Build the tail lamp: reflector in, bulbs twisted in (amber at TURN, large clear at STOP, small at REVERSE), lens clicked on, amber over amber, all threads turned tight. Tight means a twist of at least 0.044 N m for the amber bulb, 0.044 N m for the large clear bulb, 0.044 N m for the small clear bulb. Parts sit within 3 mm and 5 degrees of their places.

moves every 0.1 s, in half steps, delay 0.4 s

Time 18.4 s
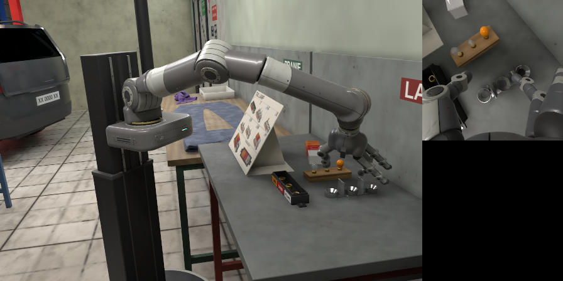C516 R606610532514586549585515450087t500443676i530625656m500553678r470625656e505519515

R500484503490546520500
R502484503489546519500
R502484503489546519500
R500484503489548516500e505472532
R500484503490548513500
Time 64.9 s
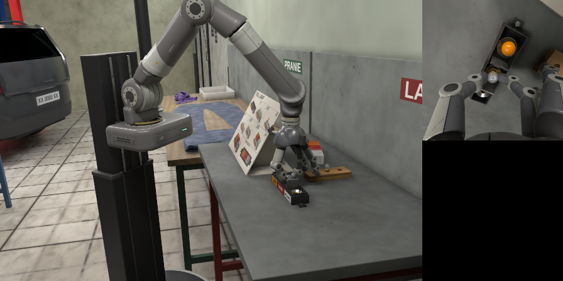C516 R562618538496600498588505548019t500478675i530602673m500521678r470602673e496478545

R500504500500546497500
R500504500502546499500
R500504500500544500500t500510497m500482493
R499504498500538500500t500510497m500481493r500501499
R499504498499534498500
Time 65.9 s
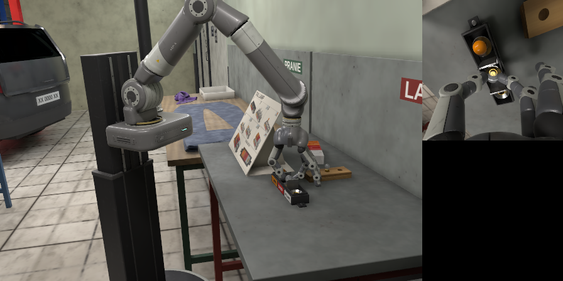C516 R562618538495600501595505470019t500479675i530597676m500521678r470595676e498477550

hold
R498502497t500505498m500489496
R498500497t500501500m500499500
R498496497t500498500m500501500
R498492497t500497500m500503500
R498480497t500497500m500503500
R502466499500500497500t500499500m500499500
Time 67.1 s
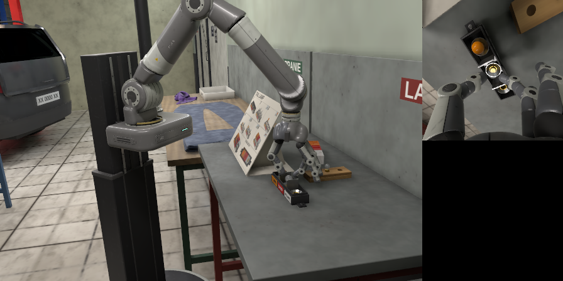C516 R562612538498600502593503463024t500476675i530597676m500524678r470596676e496475551

R576478509506464465500i500511491r500510492
R585492525497460477500i500509493r500508494
R590502541490458490500
R583512557484460505500
R568518561478462517500r500501499
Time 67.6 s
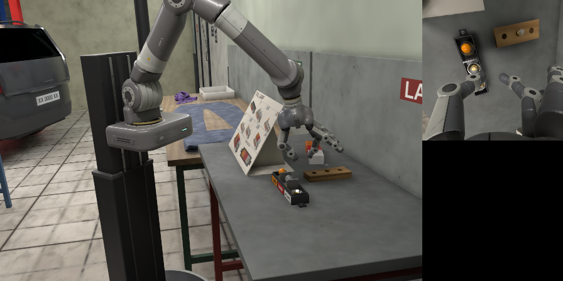C516 R575598538523596514597478491026t500474676i530617663m500524678r470618663e484469544

R554528567477464523500r500502498
R547538570478464524500
R535536561483470521500
R521528547488480514500
R510516525493488508500
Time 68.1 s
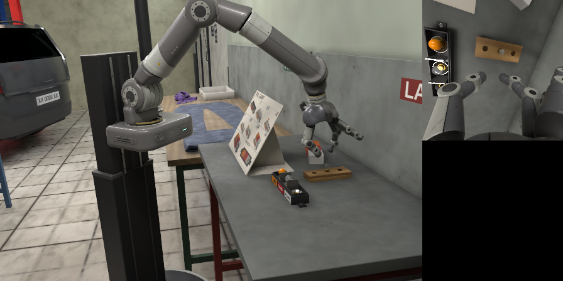C516 R596600551516598510593482531026t500474676i530624657m500524678r470623659e498479546

R504506512497494502500
R501502504r500503497
hold
hold
hold
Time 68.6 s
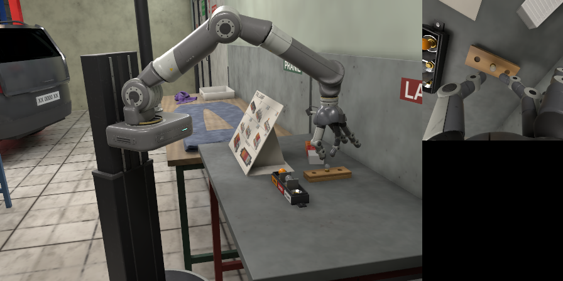C516 R602608564500600500586500551027t500474676i530624657m500524678r470623659e515492558

R500510500
R498522501
R497532500
R499536498
R499534498
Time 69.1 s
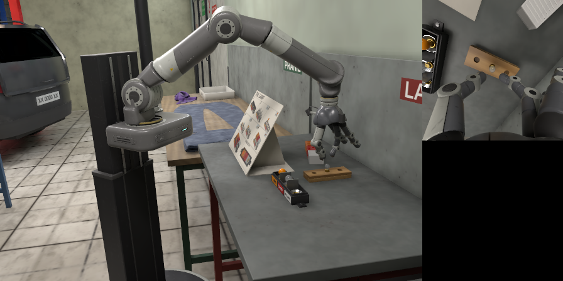C516 R603608564500600500586500551027t500474676i530624657m500524678r470622659e515492558

R500526500t500504500m500496500r500502498
R498516501t500505500m500495500
R498508501
Rt500505500m500495500
Rt500505500m500495500
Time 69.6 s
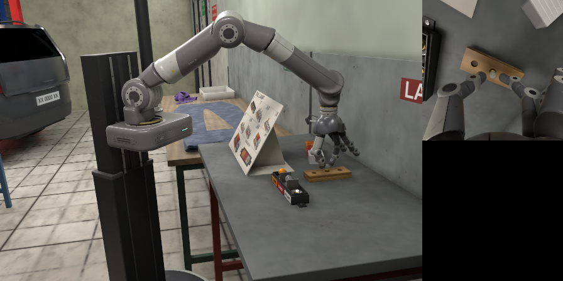C516 R602617564500600500586500551026t500474676i530624657m500524678r470622659e518496558

Rt500505500m500495500
Rt500502499m500497498
Rt500504498i500498502m500492496r500501499
Rt500507496i500493506m500487494r500496503
R500498500i500492507r500493506
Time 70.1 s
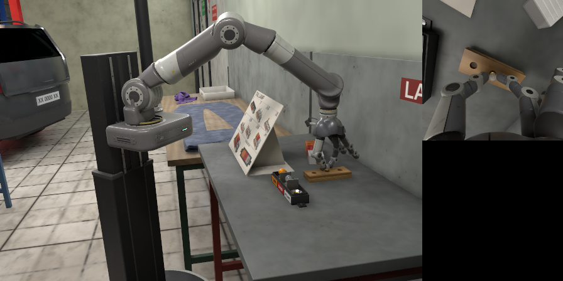C516 R602619564500600500586500551015t500480676i530624657m500518679r470621660e518497558

R500486500t500508497i500491507r500492506
R500468497i500492506m500488496r500494504
R497446487504498492500i500492506r500495503
R491432472510496480500i500492505r500494504
R481428446515494471500i500493505r500493504
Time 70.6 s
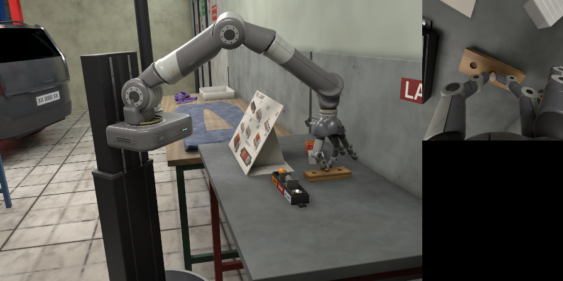C516 R602618564500600500586500551013t500481675i530618663m500517677r470615666e518497558

R473434422516494465500i500497502r500493504e408426447
R461456404517494464500i500496502e410436456
R447476397514494466500i500500499r500496502e417454448
R432492396506494482500r500496502e429472451
R419500406498494501500
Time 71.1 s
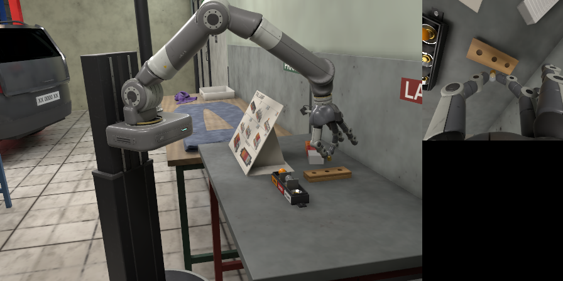C516 R600602556517598508582482553013t500481675i530607671m500517677r470605672e507485550

R414506428489494521500m500489496r500496502
R410514446479494539500
R418534463476494547500
R433556476477494546500
R459562486483496531500
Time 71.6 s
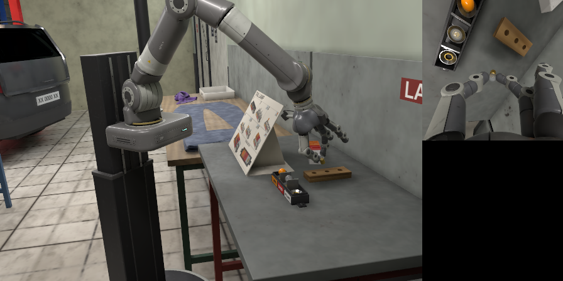C516 R583598530531594514575467557013t500481675i530601674m500517677r470599675e486473539

R484554495489498516500
R494536499495500506500
R498518501
R501506502
hold
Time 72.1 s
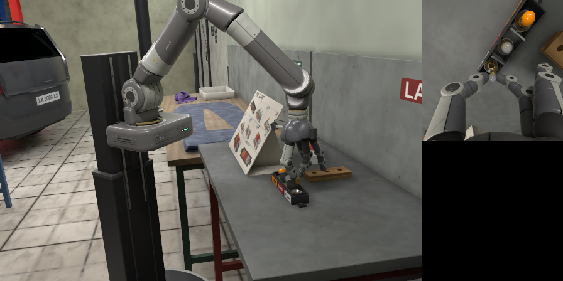C516 R565610521499600499577502563013t500481675i530601674m500517677r470597676e494475546

R500500500
hold
hold
hold
R498504501
R498508501
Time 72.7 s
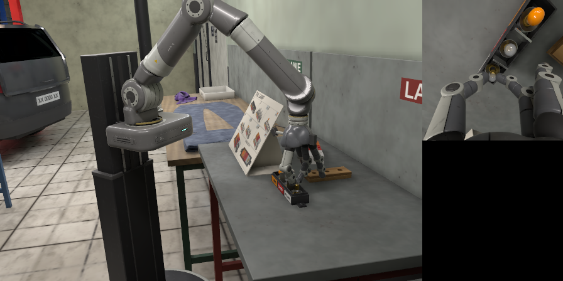C516 R565613522497600497577504563013t500481675i530601674m500517677r470597676e497478546

R497510502498500501500
R497510502
R498512501
R499512498
R500510500
R500508500
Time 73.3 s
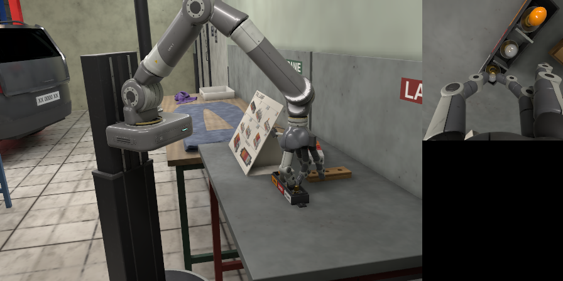C516 R564615522497600497577505563013t500481675i530601674m500517677r470597676e498478546

R500506500
hold
hold
Rt500505498i500504498m500494498r500499500
R500500497t500501500i500501500m500499500r500499500
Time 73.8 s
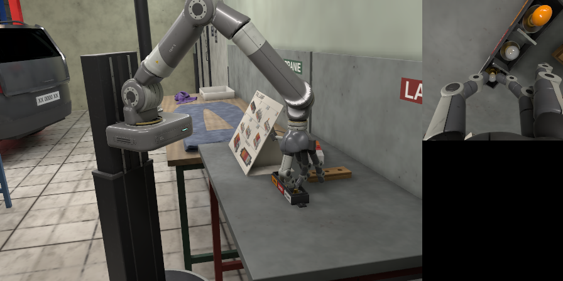C516 R564618522496600496577505563013t500481675i530601674m500517677r470597676e499480546

R500500497502500499500t500499500m500501500r500501500
R502500496r500501500
Rt500499500
Rt500502500i500518488m500498500r500527481
R500502500t500506498i500522484m500491497r500523485
R500504500t500511496i500516489m500484494r500512492
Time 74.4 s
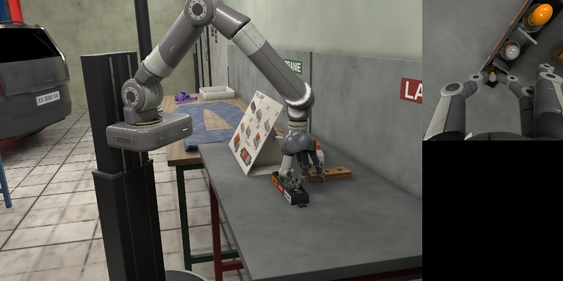C516 R564618522497600497577505563015t500480676i530601675m500519678r470597676e499480545

R500508500t500513495i500502498m500482493r500492505
R501510502i500492506r500492506
R501510502r500492505
R501512502i500492505r500492505
R501512502502508499500i500493504r500492505
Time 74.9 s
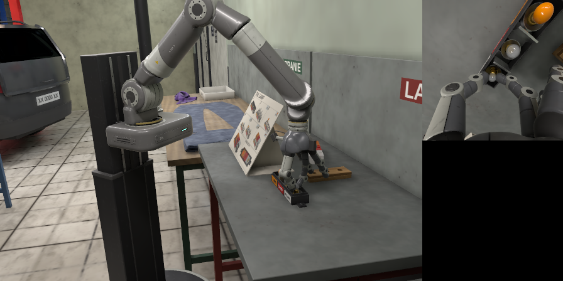C516 R564618521497600497577505563013t500480675i530618662m500516677r470617663e499480545

R501512502502516499500i500494504r500492505
R500512503502526499500i500493504r500492504
R500512503502536499500
R500512503502542499500i500497502
R500514503502544499500i500497501r500497501
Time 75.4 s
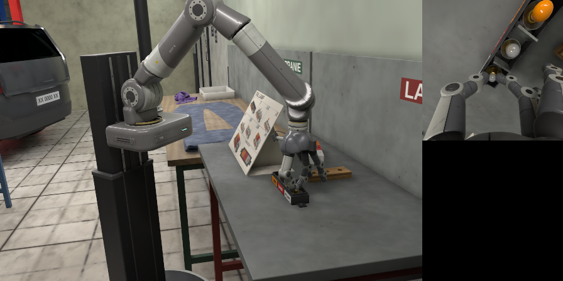C516 R564618521496600497580505560012t500481675i530606671m500516677r470603672e499480545

R498510501500546500500
R497510500500546500500i500499500
R498510501500546500500i500497501
R499510498500546500500i500496502
R498510501500544500500
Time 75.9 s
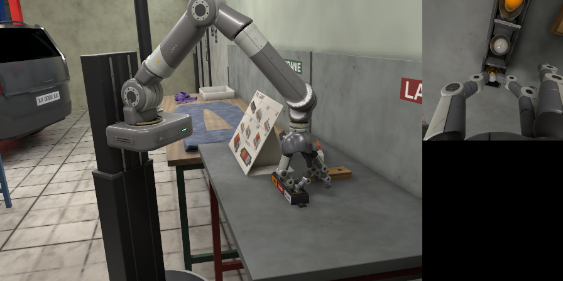C516 R565619521496600499596505528011t500482675i530600674m500516677r470595676e501481547

R497510500500544500500
R497510500501540502500
R497510500501534502500
R497510500500526500500
R499510498500518500500
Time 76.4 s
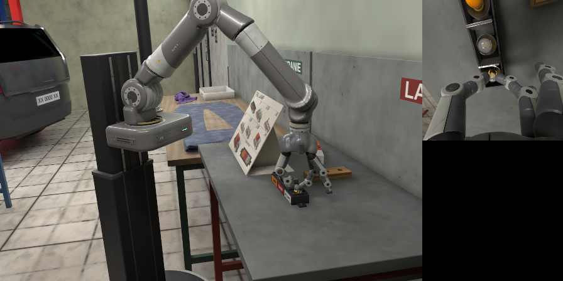C516 R565619521496600500599504486011t500482675i530596676m500516677r470594676e503481550

R498510501500510500500
hold
hold
R497506500t500508497m500487495
R497502500t500503499m500496498
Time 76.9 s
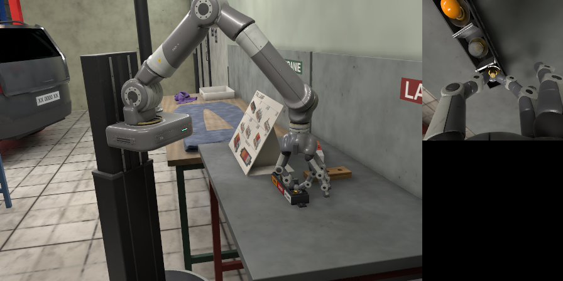C516 R565619521496600501593504462011t500482675i530595676m500516677r470594676e504481552

Rt500499500m500501500
R499500498t500498500m500502500
R500498500t500496500m500503500
R500498500t500496500
R498496501501494502500t500496500m500502500
R497492500500484500500t500496500m500502500
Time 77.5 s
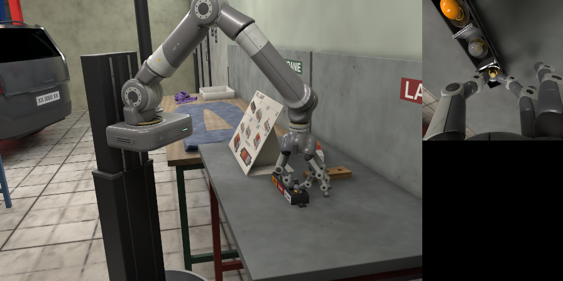C516 R564619521496600501592504462013t500482675i530595676m500518677r470594676e503481552

R500494500500470500500t500497501i500507497r500507497
R500498500500458500500t500498501i500517491m500502500r500518490
R500502500500454500500t500498501i500521487m500502501r500520489
R500500500500452500500i500518487r500519488
R500500500500450500500i500514489r500514489
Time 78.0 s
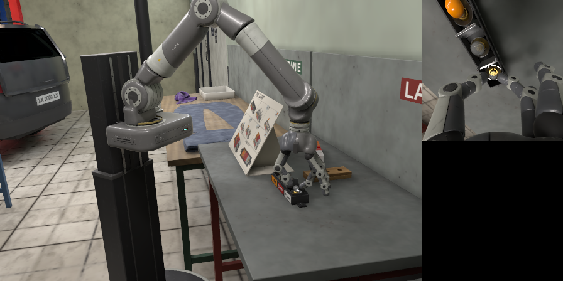C516 R564617521496600501594504467020t500478674i530595676m500521677r470594676e503480552

R500500500500450500500i500510492r500509492
R498500501500452500500r500506495
R498500501500452500500r500504497
R500500500500452500500i500501499
R500500500500456500500t500502501m500497500
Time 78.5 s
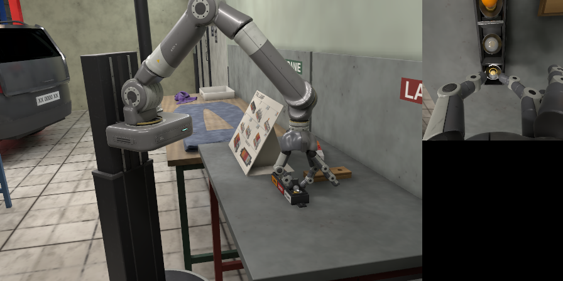C516 R564617521496600499599504511025t500475675i530618662m500523678r470618663e501480549

R500500500500466500500t500502500i500499500m500495499
R500500500500478500500i500501499m500497500
R500502500500488500500t500504499i500499501m500493498
Rt500501500i500501499m500501500
Rm500501500
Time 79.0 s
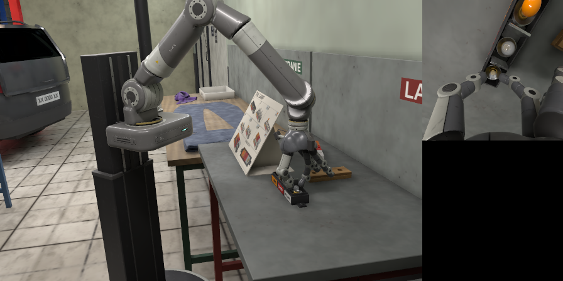C516 R564617522496600498584504554025t500475675i530624657m500523678r470625657e499480546

R500500500500500500500m500503501
hold
hold
R500502500t500504500m500495500
R500504500
R500506500t500504500
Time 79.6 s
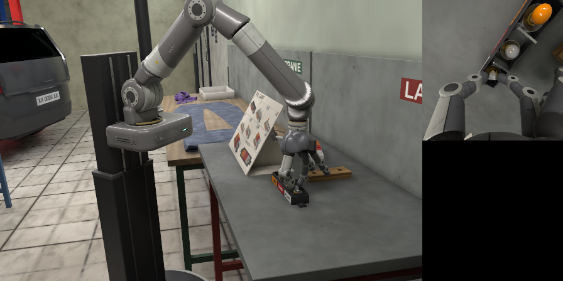C516 R564618522497600497577504563019t500478676i530624657m500520678r470625657e499480545

R500510500t500504500m500495500
Rt500504500m500499500
R501512502m500500499
R500512500500506500500t500505500m500500499
R499506498500516500500t500501500m500495499
R500508500500526500500t500505498i500497503m500487496r500497502
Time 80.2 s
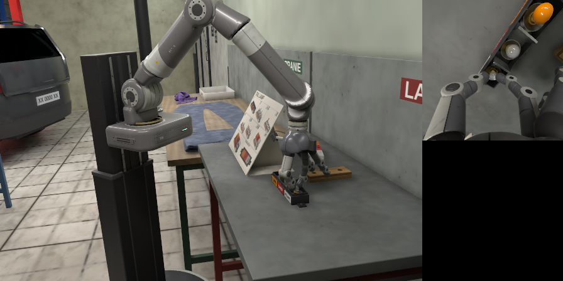C516 R564618521497600497577505563013t500481676i530624657m500517678r470625657e499480545

R500508500500536500500t500509496i500494505m500480493r500493506
R500508500500542500500t500508497i500493506m500484494r500492507
R500508500502544499500t500508497i500492506r500492506
R497508500500546500500i500492506r500492506
R497508500500546500500i500492506
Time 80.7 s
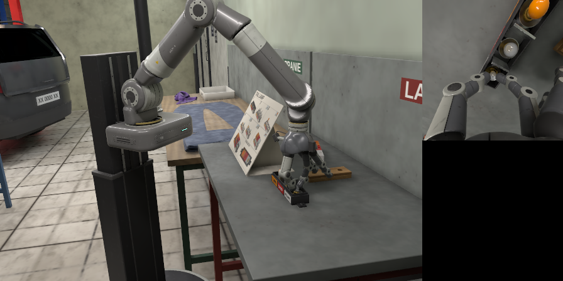C516 R564618521496600497584505554010t500483676i530624657m500516678r470624658e500481545

R499510498500546500500i500492505r500493505
R499510498501546502500i500492505r500494504
R497508500501544502500i500492505
R497508500500542500500
R497508500500538500500i500494503r500498501
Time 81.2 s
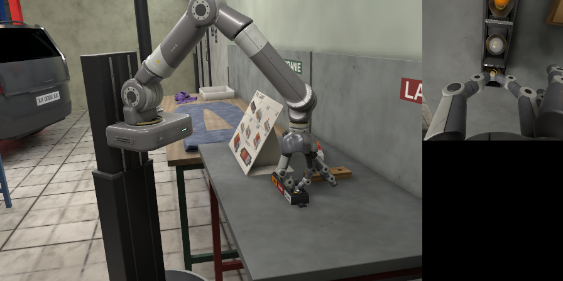C516 R565619521496600499599504515009t500483675i530613666m500515678r470612667e502481548

R497508500500534500500
R497508500500528500500
R497508500500520500500r500498501
R499508498501512502500
hold
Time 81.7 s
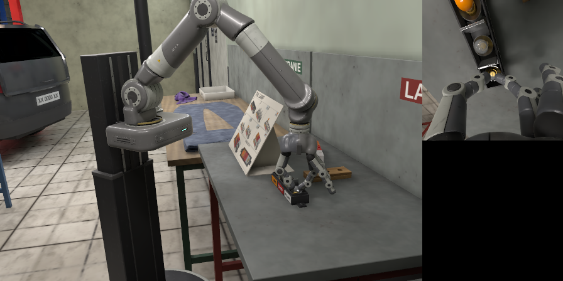C516 R565619521496600501597504476008t500484675i530603672m500515678r470606671e503481551

Rr500498501
R497508500
Rt500506498m500489496
R497504500t500502499m500496499r500501500
R497500500t500499500m500501500
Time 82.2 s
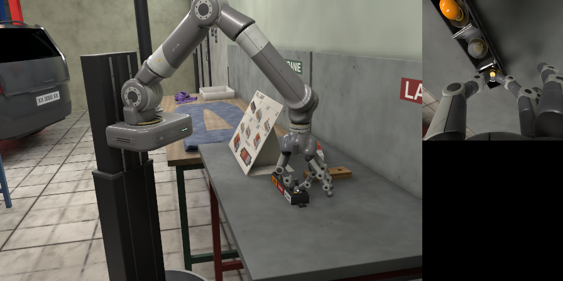C516 R565619521496600502592504462009t500483675i530600673m500515678r470604672e504481551

R497498500t500498500m500502500
R497492500t500496500m500503500
R499480498m500503500
R501464502t500496500m500503500
R511442507503498498500t500488500i500512493m500511500r500510493
R521424517509496495500t500480500i500515491m500519500r500515489
R543424535516494495500t500474500i500515490m500526500r500516488
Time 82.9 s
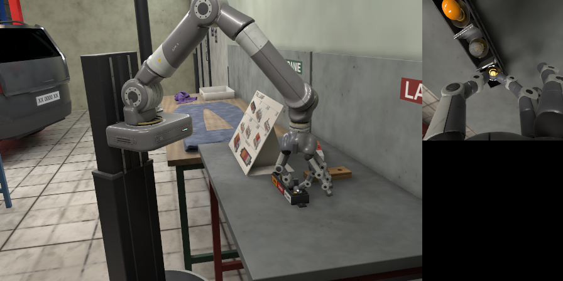C516 R564617521496600502592505461014t500481675i530600673m500518678r470604672e503481552

R563438555521494494500t500478500i500512492m500522500r500512491
R575458574519494492500i500509493r500508494
R577474582518492494500i500507495
R573484590519492492500i500505496
R567488592518494491500r500501499e526518510
